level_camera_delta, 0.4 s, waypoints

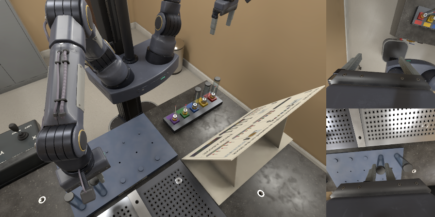R -195 543 185, 0 100 0, -82 0 -58, 25. L 264 425 847, 0 100 0, -74 0 -67, 110. Base. Camera 664, 0 77 64, 100 0 0

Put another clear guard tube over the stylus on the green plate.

R530458534500500500475 L500500500500500500500 B500500500
